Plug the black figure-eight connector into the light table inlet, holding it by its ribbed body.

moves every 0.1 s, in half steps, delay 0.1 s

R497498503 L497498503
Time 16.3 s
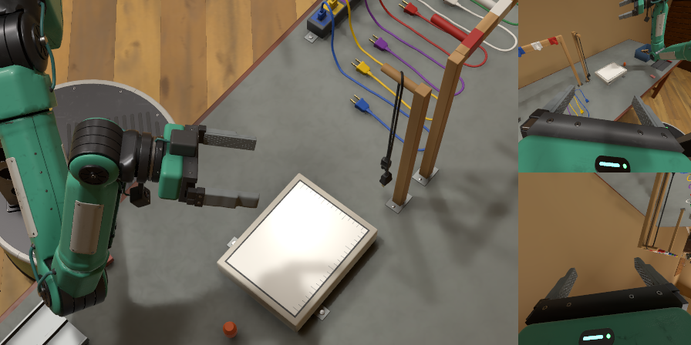C563 R485765386597524497494536593110e402839374 L482776536519541411403523490110e433818639

R501498504500498500500
R511504514498492500500
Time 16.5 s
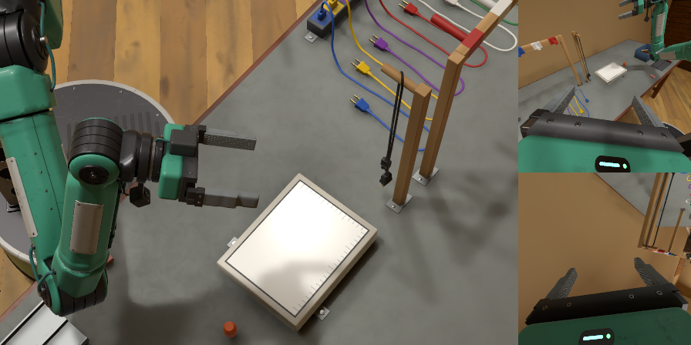C563 R485765386597524497494536593110e402839374 L481776536519542411403523490110e433818639

R529514533497484503500
R550530553495474505500e492492493
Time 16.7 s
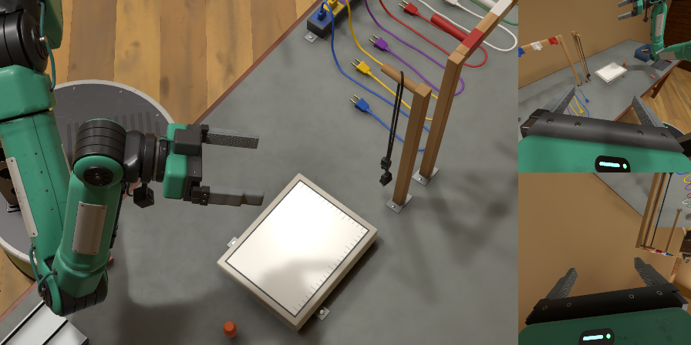C563 R487766388597525500490537593110e402839374 L481776536519542411403523490110e433818639

R565544574493464508500e490488490
R572562589496456509500e492488490
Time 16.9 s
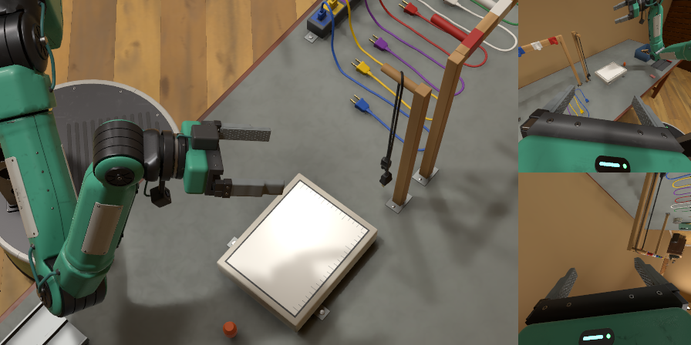C563 R493770394596527510480538590110e402838373 L481776536519542411403523490110e433818639

R577580600502452510500e494488491
R575600603508452510500e492486490
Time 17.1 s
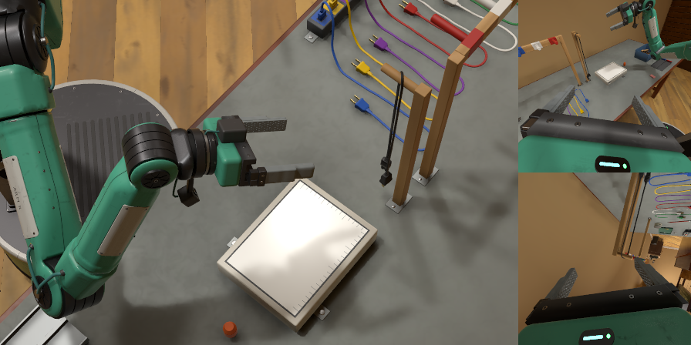C563 R502778404592531525464538585110e401837372 L481776536519542411403523490110e433818639

R568616600513454512500e490486490 L498498500
R558628590519462512500e490486490
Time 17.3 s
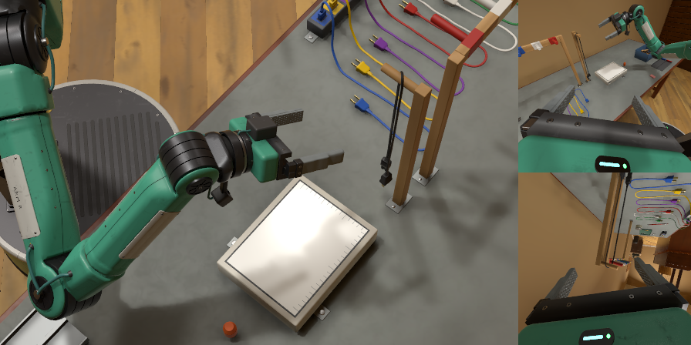C563 R510789414584533542448533579110e400835371 L482776536519542411403523490110e433818639

R549638575523470513500e490486490
R541644557523480513500e490486490
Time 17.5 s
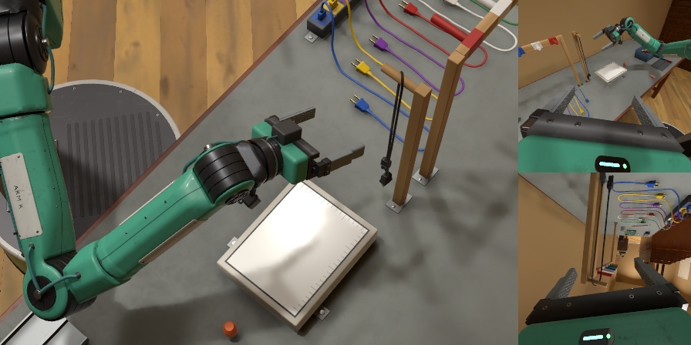C563 R516803423577534555437525573110e399834370 L482776536519542411403523490110e433818639

R530644536521492514500e490486490
R523642520519500512500e492488491
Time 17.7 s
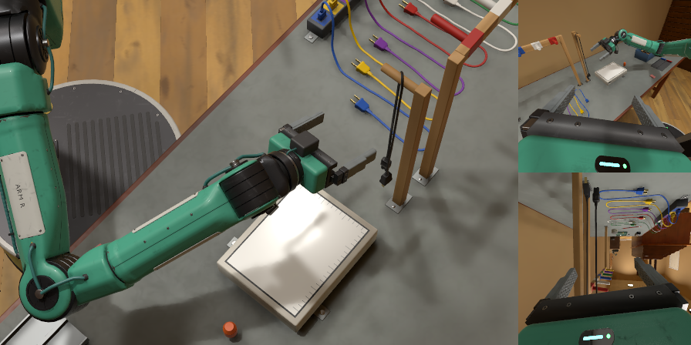C563 R521819429571533562431515571110e398832369 L482776536519542411403523490110e433818639

R513632505515506513500e494490493
R505614495511508512500e495490495
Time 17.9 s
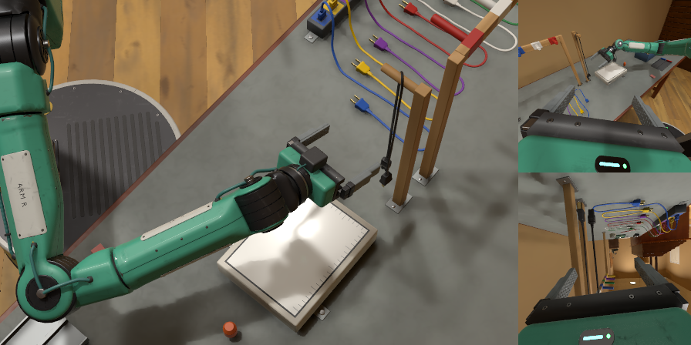C563 R523834430570532564431507572110e397831368 L482776536519542411403523490110e433818639

R500590490506508509500e497490495
R498560490501508506500e499494496
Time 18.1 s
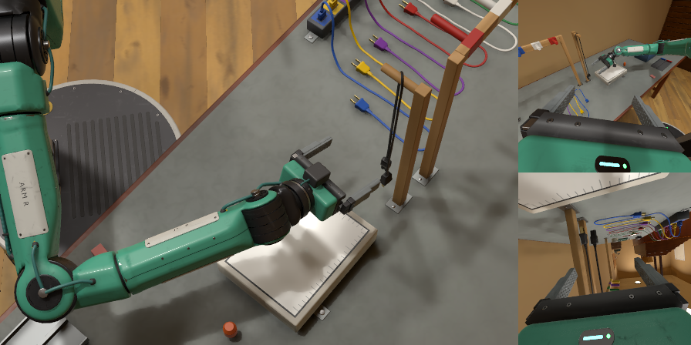C563 R524845429571533563433502575110e396830367 L482776536519542411403523490110e433818639

R497528497501504504500e502498500
hold
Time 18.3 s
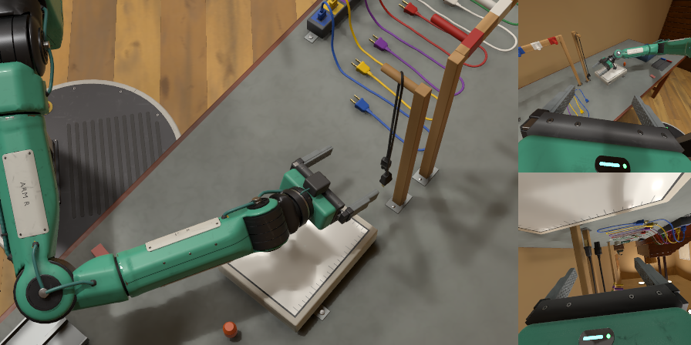C563 R524851428572534561435500576110e395829367 L482776536519542411403523490110e433818639

hold
hold
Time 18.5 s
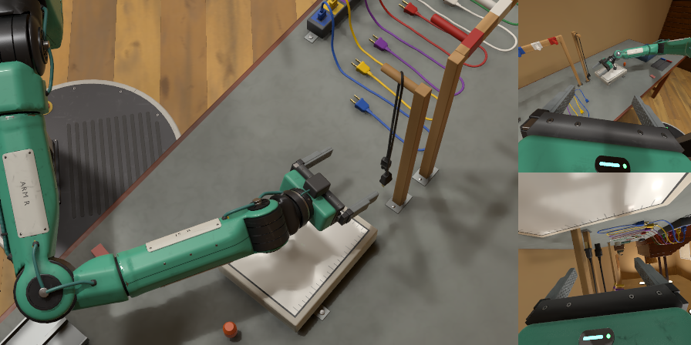C563 R524851428572534561435500576110e395829367 L482776536519541411403523490110e433818639

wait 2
R497496503
R495494503
hold
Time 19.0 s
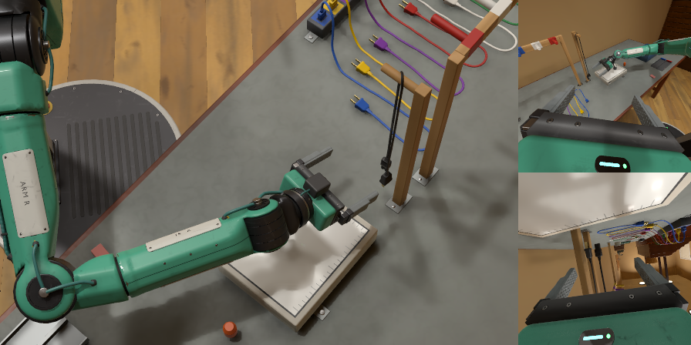C563 R524851428572534561435500576110e395829367 L482776536519542411403523490110e433818639

hold
hold
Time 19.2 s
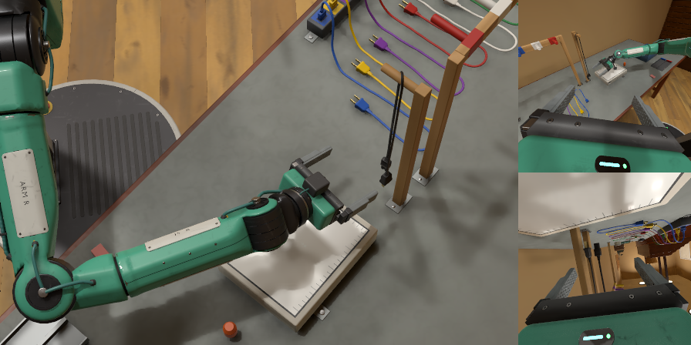C563 R523851428572534561435500576110e395828367 L482776536519542411403523490110e433818639

R503500503500500500460
R506504507500500500460
R510506510500498500460
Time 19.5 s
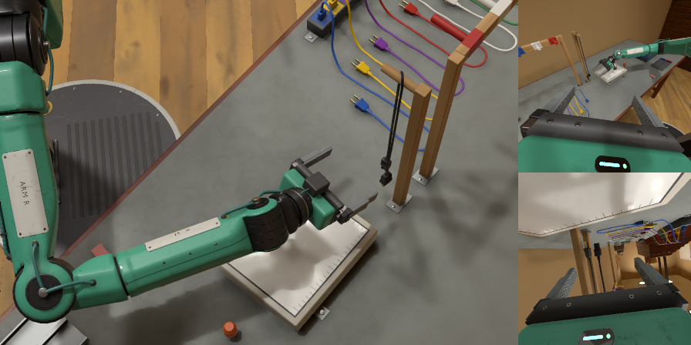C563 R524851429572534561435500576107e396829367 L481776536519542411403523490110e433818639

R515506513500496502460
R517508513500496502460
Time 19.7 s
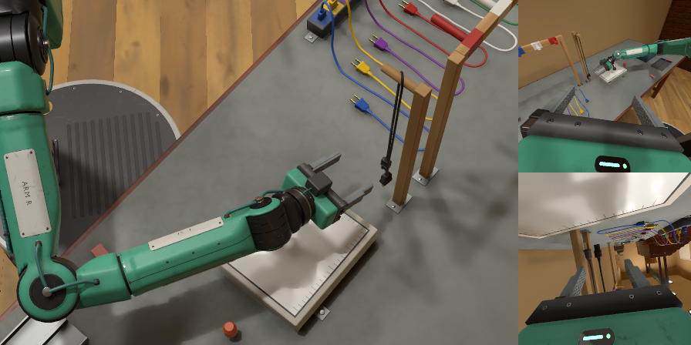C563 R525852429571534562435500576070e397830368 L482776536519542411403523490110e433818639

R515508513500498502460
R516508515500498500470
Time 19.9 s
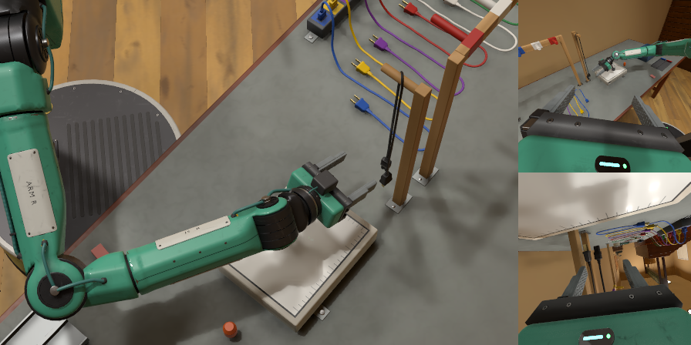C563 R527853431570534563434499575058e399832369 L482776536519542411403523490110e433818639

R518508517500498500500
R522506518
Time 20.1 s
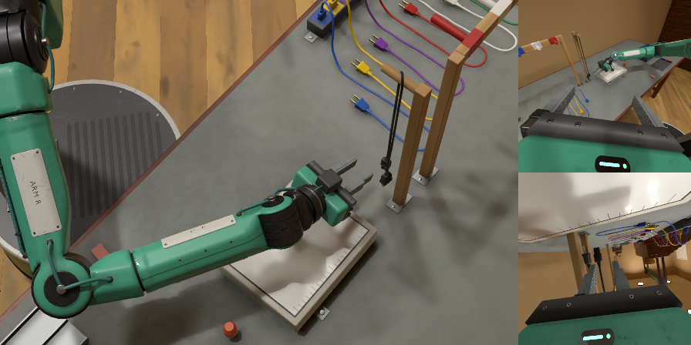C563 R529854432569534563433498574028e401833371 L482776536519542411403523490110e433818639

R522506518
R521504512
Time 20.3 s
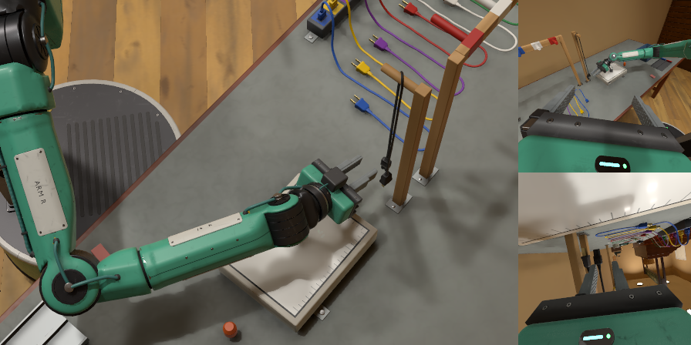C563 R532855434569534564433498574028e404835373 L482776536519542411403523490110e433818639

R520500506
R519498502500498500500
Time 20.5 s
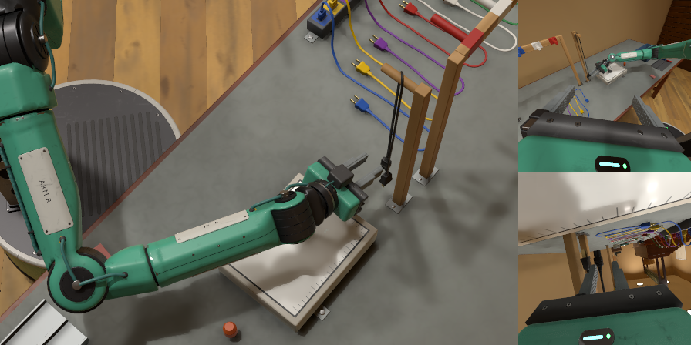C563 R534856435569534564433498574028e407837374 L482776536519542411403523490110e433818639

R518498500500496500500
R515498505500490500500
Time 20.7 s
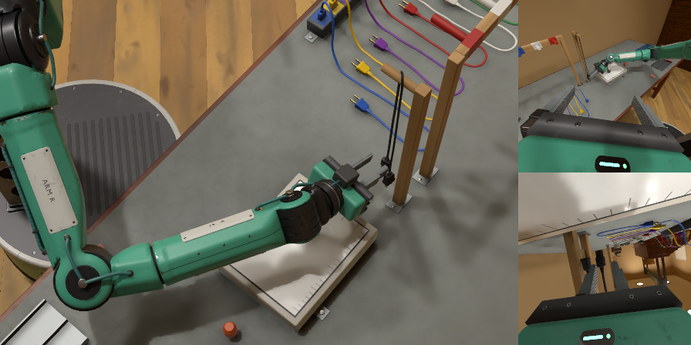C563 R537856435568534564432498573028e409838376 L482776536519542411403523490110e433818639

R513498512500486500500
R511496514500484500500
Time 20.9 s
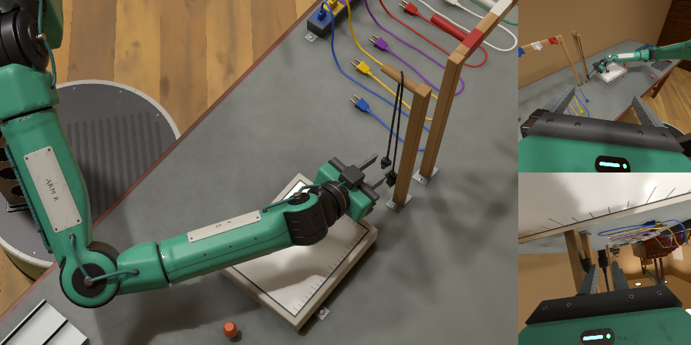C563 R539856436566534566430498571028e411839378 L482776536519542411403523490110e433818639

R509496514500482500500
R507496513500486500500
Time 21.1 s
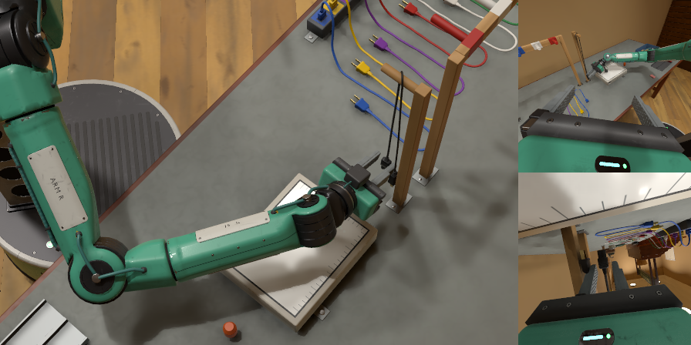C563 R540856437562534570426498567028e414841380 L482776536519542411403523490110e433818639

R504498509500492500500
R501496504500496498500
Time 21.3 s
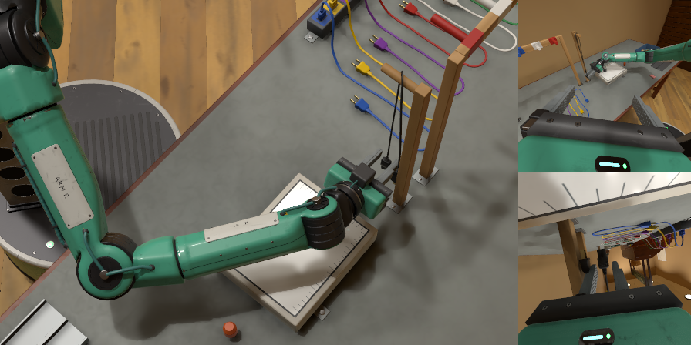C563 R541856438558534574422497562028e417842382 L482776536519542411403523490110e433818639

hold
R498498500500500500500
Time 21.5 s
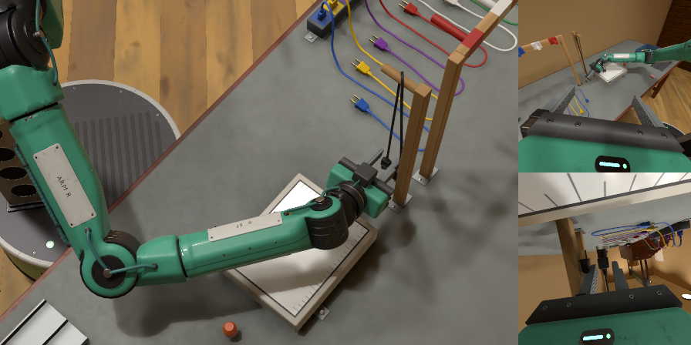C563 R542856439557534575421498561028e418842383 L482776536519542411403523490110e433818639

hold
hold
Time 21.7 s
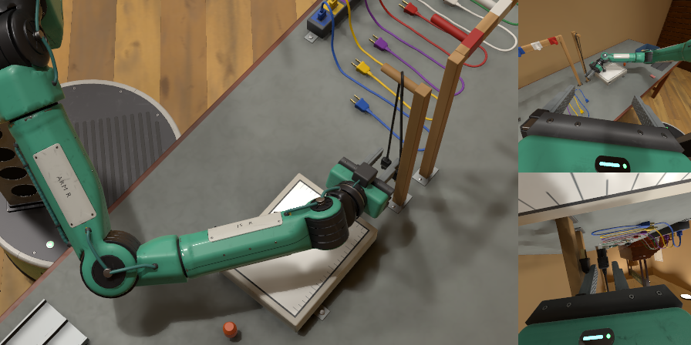C563 R542856439557534575421498561028e418842383 L481776536519542411403523490110e433818639

hold
hold
hold
